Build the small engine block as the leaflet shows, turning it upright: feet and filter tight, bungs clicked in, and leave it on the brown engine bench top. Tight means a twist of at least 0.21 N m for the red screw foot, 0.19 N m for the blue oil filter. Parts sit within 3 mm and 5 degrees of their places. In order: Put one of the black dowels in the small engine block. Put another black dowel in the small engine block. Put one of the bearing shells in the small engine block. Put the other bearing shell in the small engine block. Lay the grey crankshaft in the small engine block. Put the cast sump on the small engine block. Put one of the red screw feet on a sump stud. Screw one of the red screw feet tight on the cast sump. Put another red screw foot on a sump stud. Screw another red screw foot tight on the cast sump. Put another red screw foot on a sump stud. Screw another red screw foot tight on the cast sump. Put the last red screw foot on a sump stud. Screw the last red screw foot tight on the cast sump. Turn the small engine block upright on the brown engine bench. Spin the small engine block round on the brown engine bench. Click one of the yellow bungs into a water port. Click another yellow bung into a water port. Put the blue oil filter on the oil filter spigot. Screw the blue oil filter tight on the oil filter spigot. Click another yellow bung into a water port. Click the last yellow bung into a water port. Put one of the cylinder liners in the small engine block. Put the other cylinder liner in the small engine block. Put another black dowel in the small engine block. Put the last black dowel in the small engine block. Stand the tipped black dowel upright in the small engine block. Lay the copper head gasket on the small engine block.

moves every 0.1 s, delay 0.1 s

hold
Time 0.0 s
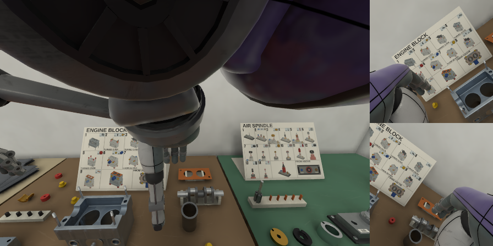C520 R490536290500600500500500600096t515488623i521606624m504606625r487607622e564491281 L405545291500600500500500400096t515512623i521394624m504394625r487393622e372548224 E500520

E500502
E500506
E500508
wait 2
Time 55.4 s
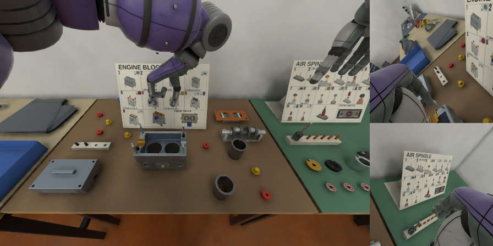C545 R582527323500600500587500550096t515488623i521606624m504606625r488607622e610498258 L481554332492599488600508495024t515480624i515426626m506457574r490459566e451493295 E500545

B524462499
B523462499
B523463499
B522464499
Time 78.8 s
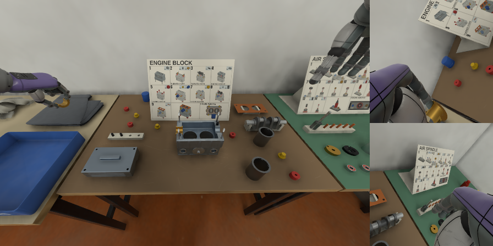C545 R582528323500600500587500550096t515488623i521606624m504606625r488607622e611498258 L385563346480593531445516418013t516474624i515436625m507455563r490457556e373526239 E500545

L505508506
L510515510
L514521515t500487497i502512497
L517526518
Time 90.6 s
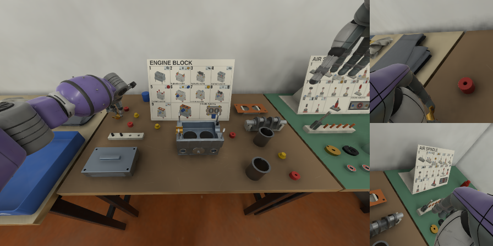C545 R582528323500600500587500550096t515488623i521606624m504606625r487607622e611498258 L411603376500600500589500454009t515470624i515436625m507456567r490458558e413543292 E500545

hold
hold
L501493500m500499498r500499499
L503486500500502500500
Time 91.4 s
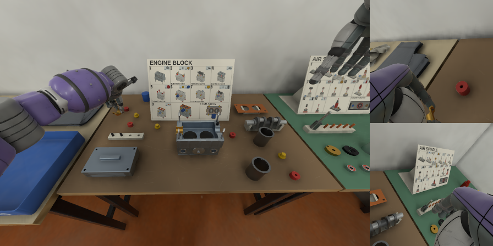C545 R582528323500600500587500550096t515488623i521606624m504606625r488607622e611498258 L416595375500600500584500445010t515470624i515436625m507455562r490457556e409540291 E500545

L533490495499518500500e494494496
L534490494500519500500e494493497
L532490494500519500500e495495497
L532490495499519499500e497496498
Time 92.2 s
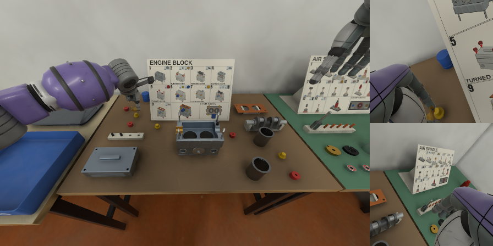C545 R582527323500600500587500550096t515488623i521606624m504606625r488607622e611498258 L445586370500600500539500408010t515470624i515436625m507455562r490457556e406535289 E500545

L532490495500519499500
L533490495500519499500
L533490494500519500500e505493504
L532490493500519500500
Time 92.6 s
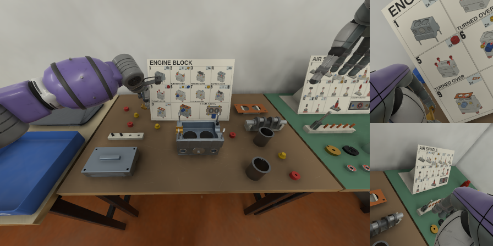C545 R582527323500600500587500550096t515488623i521606624m504606625r488607622e611498258 L458582368500600500515500401010t515470624i515436625m507455562r490457556e407535290 E500545

L532490492500519500500
L532490491500519500500
L531490490500519500500
L530490488500519500500
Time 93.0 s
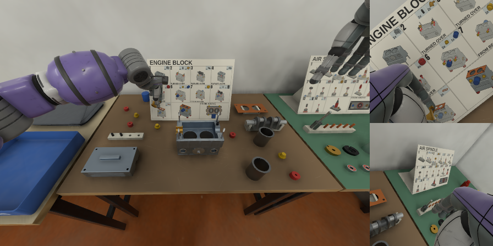C545 R582527323500600500587500550096t515488623i521606624m504606625r488607622e611498258 L473577364499600501483500401010t515470624i515436625m507455562r490457556e410532292 E500545

L529490486501519500500
L529490485501519500500
L528491484501518501500e507494504
L528491482501519501500e507493504
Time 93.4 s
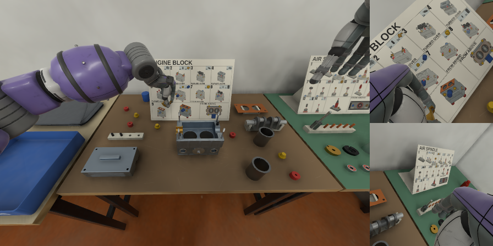C545 R582527323500600500587500550096t515488623i521606624m504606625r488607622e611498258 L484574359499600502460501408010t515470624i515436625m507455562r490457556e412532293 E500545

L527491481501519501500e507495504
L526490481501518501500e506497503
L527490480501519500500e508496504
L527490481501519500500
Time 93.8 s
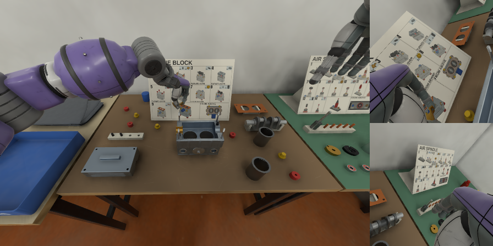C545 R582528323500600500587500550096t515488623i521606624m504606625r488607622e611498258 L497569350498600505434502425010t515470624i515436625m507455562r490457556e416529295 E500545

L527491481501519501500
L528489480502519501500
L527490480502519501500
L527490480501519501500
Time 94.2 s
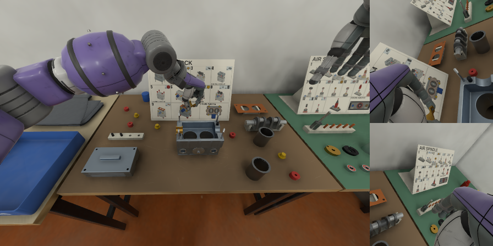C545 R582528323500600500587500550096t515488623i521606624m504606625r488607622e611498258 L507566343498600507417503444010t515470624i515436625m507455562r490457556e420528297 E500545

L527490481501519501500
L527490481501519501500
L526491481501518501500
L526493481501518501500
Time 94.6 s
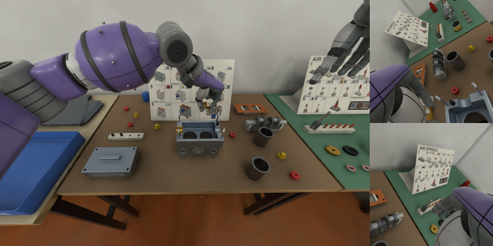C545 R582528323500600500587500550096t515488623i521606624m504606625r488607622e611498258 L519562335499599510405502469010t515470624i515436625m507455562r490457556e427527300 E500545

L526500481501518501500e521499505
L524511483501517501500e519504504
L515525489501511500500
L506537495
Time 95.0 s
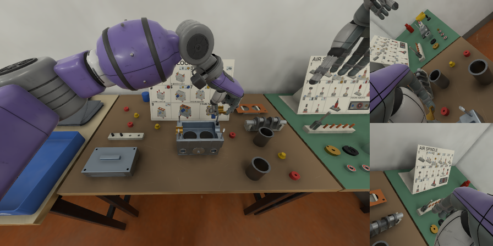C545 R582528323500600500587500550096t515488623i521606624m504606625r488607622e611498258 L530563326500599512400500498010t515470624i515436625m507455562r490457556e436529302 E500545

L500535500
L499527500
L500518500
L500511500
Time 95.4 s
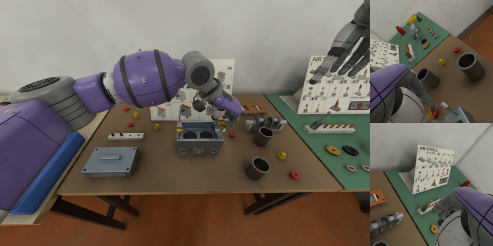C545 R582528323500600500587500550096t515488623i521606624m504606625r488607622e611498258 L531576326500599512400501499010t515470624i515436625m507455562r490457556e436535301 E500545

L500505500
hold
hold
L499505501
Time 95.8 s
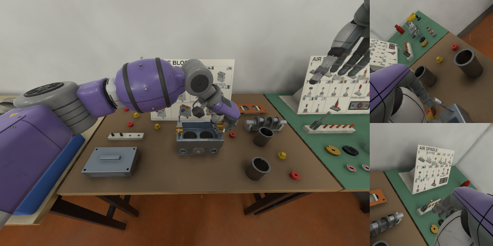C545 R582528323500600500587500550096t515488623i521606624m504606625r488607622e611498258 L531579326501599512400501499010t515470624i515436625m507455562r490457556e436537301 E500545

L498510502501500499500
L498511502
L499508500
L500508499e500500500
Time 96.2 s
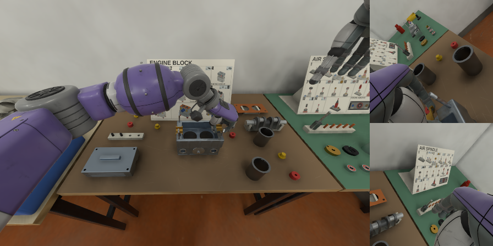C545 R582528323500600500587500550096t515488623i521606624m504606625r488607622e611498258 L530582327501599513400502499010t515470624i515436625m507455562r490457556e435539301 E500545

L500507500
L500504501
hold
hold
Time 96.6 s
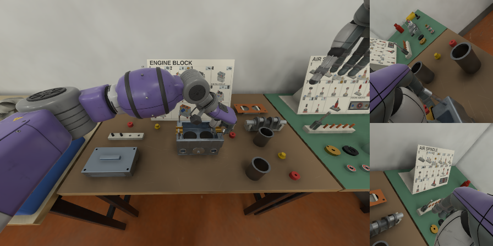C545 R582528323500600500587500550096t515488623i521606624m504606625r488607622e611498258 L530585327501599513400502499010t515470624i515436625m507455562r490457556e435540301 E500545

hold
hold
Rm500498500
Ri498500500m500481499r500489501
Ri496500500m500456485r500458494
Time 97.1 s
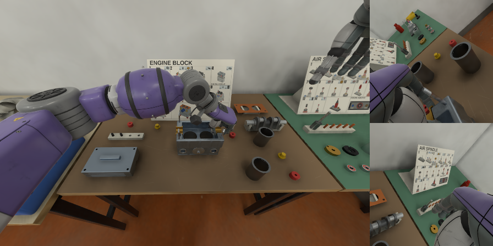C545 R582528323500600500587500550096t515488623i521606624m504605625r488607622e611498258 L530585327501599513400502499010t515470624i515436625m507455562r490457556e435540301 E500545

Ri495500500m501444462r502436467
Ri496500500m502457456r503448447
Rm502481468
Rr501497475
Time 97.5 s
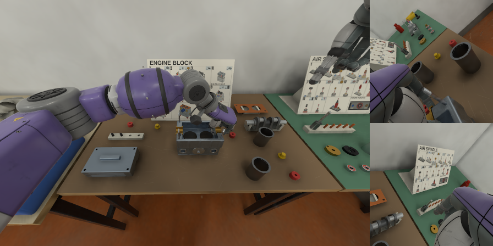C545 R582528323500600500587500550072t515488623i516605624m506544582r490540575e611498258 L530584327501599513400502499010t515470624i515436625m507455562r490457556e435540301 E500545

Rm501499494r500500492
Ri500497501m500500495r500500496 Lt505466486i507534484
R501503502500498500500t500506502i500489502 Lt502483495i503517494
R502508505499496499500t500511501i500484501 Lt500501500i501500500
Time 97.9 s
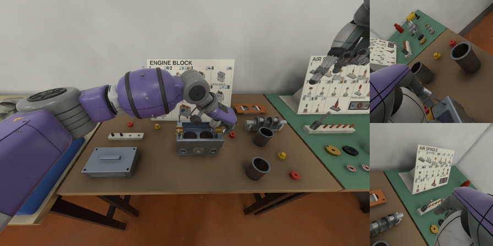C545 R582528323500600500587500550071t515488623i515604624m506543575r490540566e611498258 L530584327501599513400502499010t515471624i515436625m507455562r490457556e435540301 E500545

R504517510499492498500t500511501i500486500 Li500499500
R506527516498486497500t500511500i500489500 L500500500t500501500i500499500
R508534520498483496500t500511500i500489500e507522502 L500497500t500501500i500499500
R510537521498482495500t500512500i500494500 L500492500t500503500i500497500
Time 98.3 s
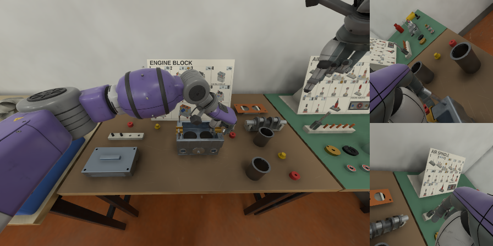C545 R584536328504600498578499563049t515501624i515586625m506544574r490540566e612502258 L530584327501599513400502499013t515473624i515434626m507455562r490457556e435540301 E500545

R510537521498481495500t500512500i500495500 L500483500t500509500i500491500m500501505r500502504
R510538521498480496500t499500500 L500473500t500507500i500492500m500501506r500501505
R509537521498481496500t500509500i500487499m500500498r500500499 L494469501500499500500t500504500i500496500m499499507r500501505
R510538522498481496500t500501500i500498500m500499500r500501500 L484470502499498500500m499500506r500501506
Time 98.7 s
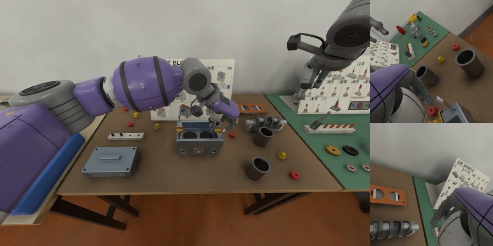C545 R588552337511599496558497582035t515511625i515579625m506544574r490540566e614510259 L530576327501599513400502498024t515480624i515426626m507456567r490458560e435536301 E500545

R509538522498481495500t500503500m500500501e501509502 L469477504498496500500m500500505
R509537522498481495500t500501500m500500501r500500501 L455485505498494500500m500501504r500501504
R508536522498481496500 L447491506498493500500m500500502r500501502e457495485
R509538521498481496500 L445493506498493500500m500500502e457496482
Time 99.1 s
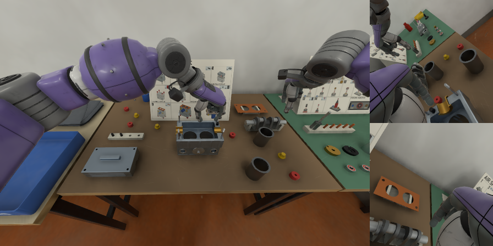C545 R593570348520598496530498595030t515515625i515577625m506543574r490540566e614516261 L512567329501599511401502490024t515480624i515426626m506456573r490459565e420532297 E500545

R510537521499481496500 L445492506498493500500m500500501e458497479
R509535520499482496500 L446492506498493500500e461498477
R507529517499485497500 L445492506497493500500e463498475
R505520512499490498500 L446492507497493500500e467497475
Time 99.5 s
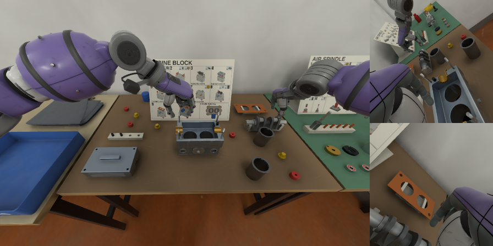C545 R596583355526597498507500600030t515516625i515577625m506543574r490540566e613519264 L492564331501600509402502481024t515480624i515426626m506456574r490460566e406531290 E500545

R503510506500494499500 L446493506498493500500
R501504502 L445492507498493500500
L446492506498493500500
L447492506498493500500
